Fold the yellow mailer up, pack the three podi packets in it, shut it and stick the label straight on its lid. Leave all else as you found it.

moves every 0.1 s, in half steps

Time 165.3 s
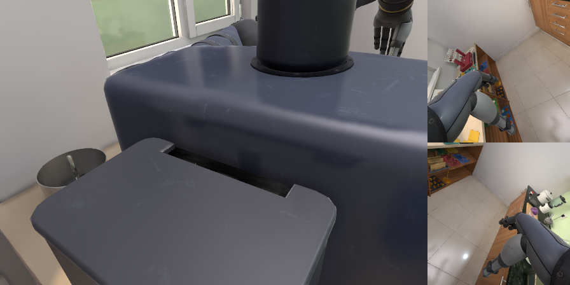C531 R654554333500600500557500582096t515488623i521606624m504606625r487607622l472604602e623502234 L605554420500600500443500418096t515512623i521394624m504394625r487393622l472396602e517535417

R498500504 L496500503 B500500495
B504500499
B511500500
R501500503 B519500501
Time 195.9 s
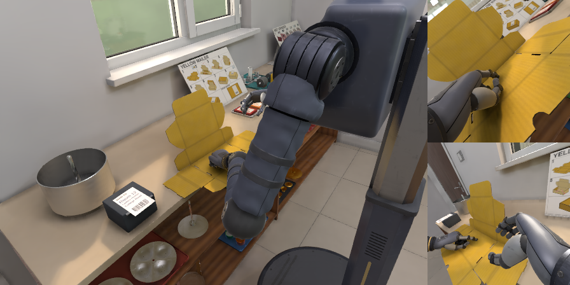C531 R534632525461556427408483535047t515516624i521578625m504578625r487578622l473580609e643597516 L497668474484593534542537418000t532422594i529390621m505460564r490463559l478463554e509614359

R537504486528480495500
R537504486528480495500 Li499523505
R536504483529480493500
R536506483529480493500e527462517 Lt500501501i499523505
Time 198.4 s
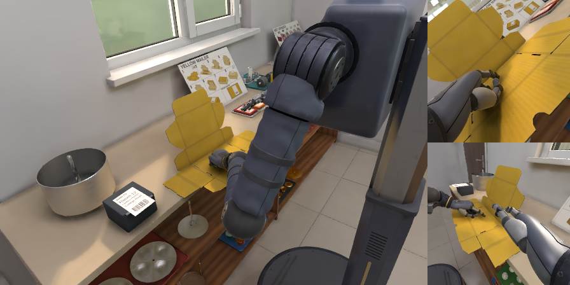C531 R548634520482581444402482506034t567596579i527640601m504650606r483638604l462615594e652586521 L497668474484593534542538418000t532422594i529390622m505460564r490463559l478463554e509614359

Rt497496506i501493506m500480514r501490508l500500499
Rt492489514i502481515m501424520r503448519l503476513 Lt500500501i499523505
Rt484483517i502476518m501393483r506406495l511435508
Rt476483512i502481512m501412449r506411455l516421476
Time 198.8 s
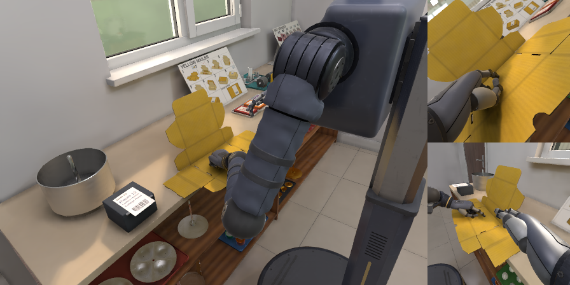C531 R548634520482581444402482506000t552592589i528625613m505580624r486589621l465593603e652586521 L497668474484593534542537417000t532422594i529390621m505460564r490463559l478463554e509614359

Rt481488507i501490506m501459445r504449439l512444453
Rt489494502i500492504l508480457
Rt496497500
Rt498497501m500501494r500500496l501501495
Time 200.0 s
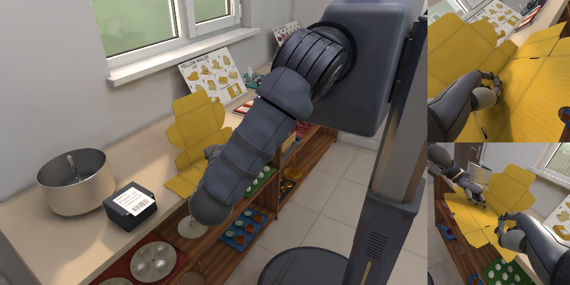C531 R552645502467592478406469513000t533579595i529610622m506540564r490538559l478537555e667587506 L494663475493594532519533408000t532422595i527403625m505460564r490463559l478463554e491604360

R516538436532514508500 L486498501501534498500i501488497
R512546427531514510500 L486500501501534498500i501492498
R507552420526510512500 L485500503501534498500
R504556418518506512500 L484500505501534498500
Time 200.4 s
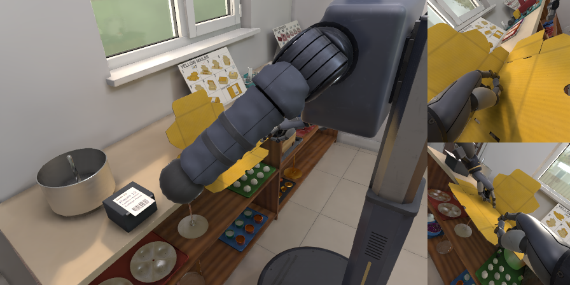C531 R554654487459591502410459514000t533579595i529610622m506540564r490538559l478537555e671598471 L492663476502594534495534406000t532422595i529390622m505460564r490463559l478463554e477591366

R497562421511504513500 L483500507498534499500
R492570427504502514500 L485500506498534499500
R485580444501500514500 L484498505500534500500
R479590471501500514500 L484500505500534500500
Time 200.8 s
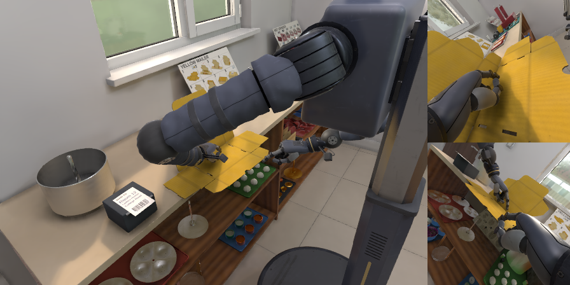C531 R552669472449586508415449513000t533579595i529610622m506540564r490538559l478537555e666602460 L488662477510594532471534411000t532422595i529390622m505460564r490463559l478463554e466574380

R480580491502500513500 L485500506498534499500
R488542501 L485500506498534499500
R497512501 L485498506500534500500
L486498504500534500500
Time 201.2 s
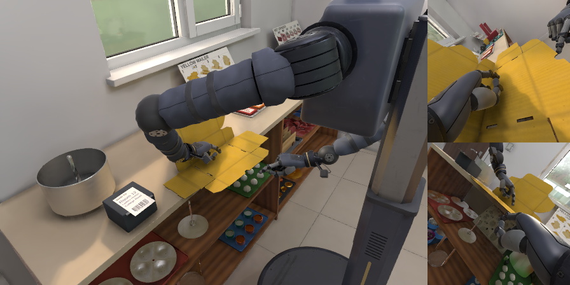C531 R549680471445583509418444513000t533579595i529610622m506540564r490538559l478537555e660608463 L485662478518594529449534421000t532422595i529390622m505460564r490463559l478463554e465567394

L489500503500530500500e511502538
hold
L500502500498504499500
hold
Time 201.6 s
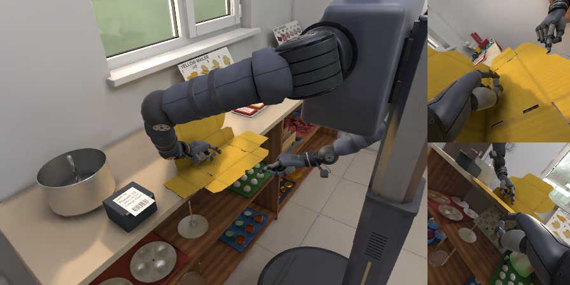C531 R549680470445583509418444513000t533579595i529610622m506540564r490538559l478537555e660608463 L484662478522594526439534428000t532422595i529390622m505460564r490463559l478463554e467567399

hold
hold
hold
R501500498
hold
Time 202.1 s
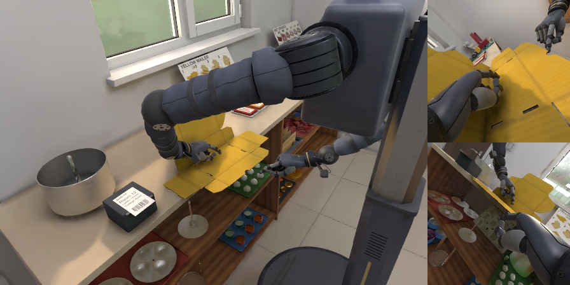C531 R549680470445583509418444512000t533579595i529610622m506540564r490538559l478537555e660608463 L484662478522594525439534428000t532422595i529390622m505460564r490463559l478463554e467567399

hold
hold
L501516498
L502534496e514536496
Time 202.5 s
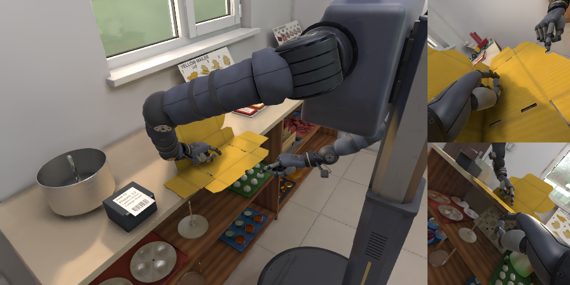C531 R549680470445583509418444512000t533579595i529610622m506540564r490538559l478537555e660607463 L484664478522594525439534428000t532422595i529390622m505460564r490463559l478463554e467568400

L503542495
L501538494
L503528495i500503501
Li499506502
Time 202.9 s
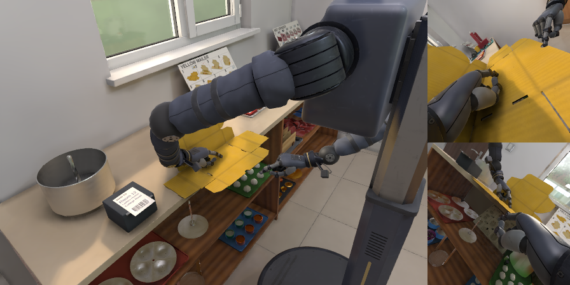C531 R549680470445583509418444512000t533579595i529610622m506540564r490538559l478537555e660607463 L484669477524593527440536429000t532419591i529383619m505460564r490463559l478463554e470575399

R499500502 Lt501503504i499509503
Lt501504505
R497498505 Lt501505506i500508503
R477490522 Lt501506506
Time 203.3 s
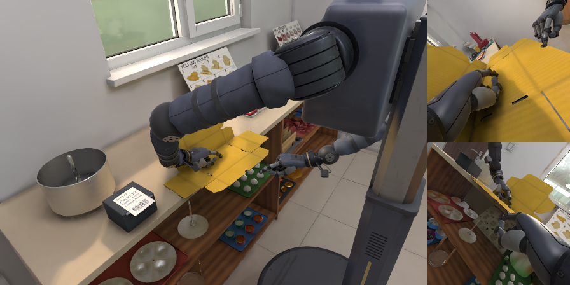C531 R549680470445583509418444512000t533579595i529610622m506540564r490538559l478537555e660607463 L484669477524593527440536429000t532419591i529384618m505460564r490463559l478463554e470575399

R459476537499498502500 Lt501506507i500509503
R466454534499498497500 Lt501507507i500509504
R480436524499498490500 Lt501507508i500510504
R478426524499494486500 Li500511504
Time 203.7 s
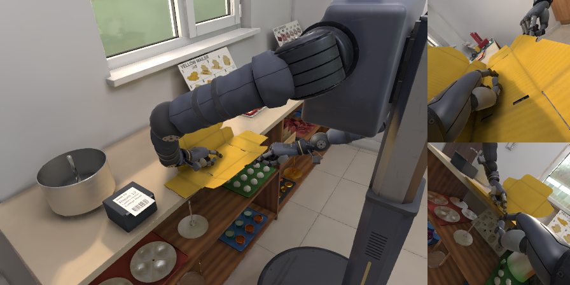C531 R543671476447585507416447511000t533579595i529606623m506540564r490538559l478537555e659608465 L484669477524593527440536429000t532420592i529385619m505460564r490463559l478463554e470575399

R470426534499490481500i499503499 Lt501508508i500512505
R464434542496486478500 Lt502508508i500512505
R459444546495482475500i499504498 L503522495i500513505
R457456550498480474500e448520583 Li499515505
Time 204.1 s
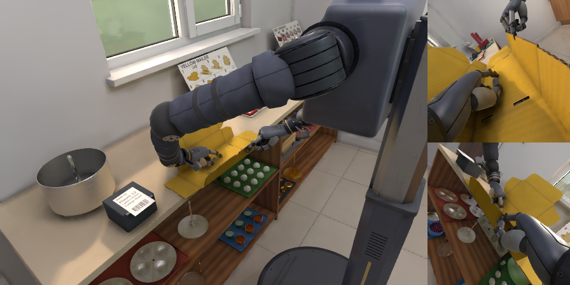C531 R536657485464593500407464500000t533579595i529602624m506540564r490538559l478537555e655610475 L484668478524593527440536429000t533421593i529386620m505460564r490463559l478463554e470575399

R457470550501480473500i499507497e436516588 Lt502508508i499516505
R454486552503480474500i498509497e426510594 Li499517505
R454498552502482476500i498512496e424506586
R467502537501490485500i497513495e450502550 Li499517505
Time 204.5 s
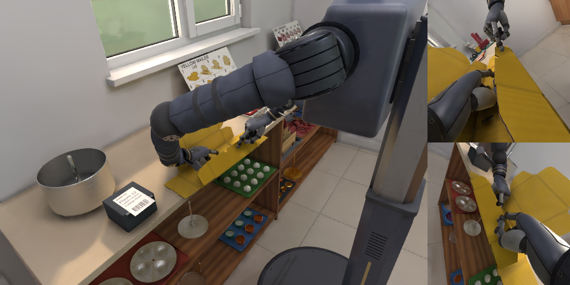C531 R529654494480598498403480486000t533579595i530606622m506540564r490538559l478537555e640612494 L484668478524593527440537429000t533422595i529388620m505460564r490463559l478463554e470575399

Re480500516
R498504504498500499500i497507497 Li499517505
Ri497506498 Li499518505
Ri498502500 Lt501507506
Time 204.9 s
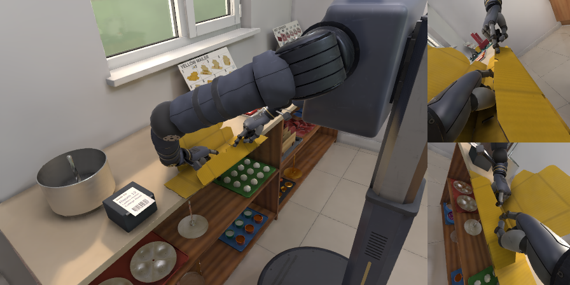C531 R528655495482598497403482485000t533579595i528617618m506540564r490538559l478537555e638612497 L484668478524593527440537429000t533422595i529389621m505460564r490463559l478463554e470575400

Li498518505
Ri499501500
R496502503i499500500 Li498519506
Ri499499501
R500502500500502500500i499498501 Lt501506506
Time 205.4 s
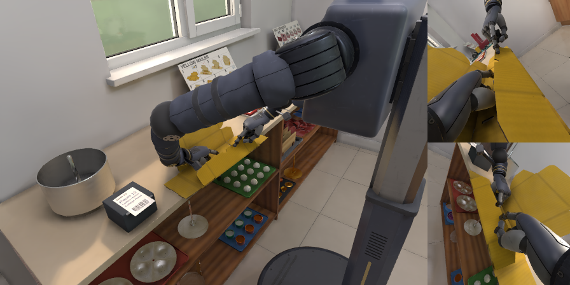C531 R528654495482598497403482485000t533579595i529616619m506540564r490538559l478537555e638612497 L485668478525593527440537429000t533423595i529389621m505460564r490463559l478463554e470575399

R515496485499506506500i499497501 Li499518505
R530492471499508511500i499496501
R538498464498502508500 Lt501505505
R541508463499494502500i499495502
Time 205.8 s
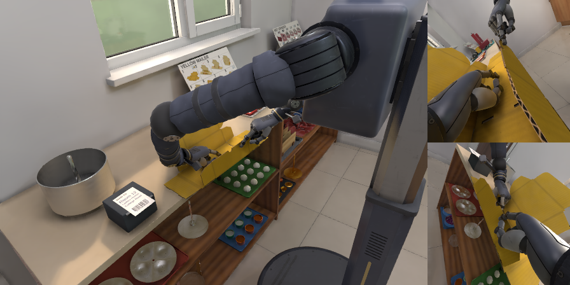C531 R535653489476597497404476487000t533579595i528612620m506540564r490538559l478537555e647610492 L485668478525593528440537429000t532423595i529389621m505460564r490463559l478463554e470575399

R543528462500492500500i499495502
R542542461500492500500i500496501e539484482
R528532474i501499500e523492487 Lt501504505
Ri501501500e507498495 Li499518504
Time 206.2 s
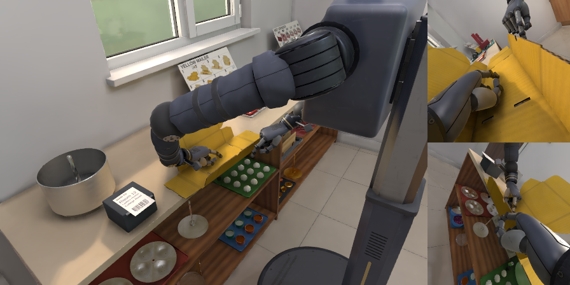C531 R542659482476597496405475483000t533579595i528608622m506540564r490538559l478537555e654607489 L485668478525593528440537429000t533423595i529389621m505460564r490463559l478463554e470575399

Ri501502500
Lt502504504
Li499519504
Li499520505
Lt501504504
R496500503
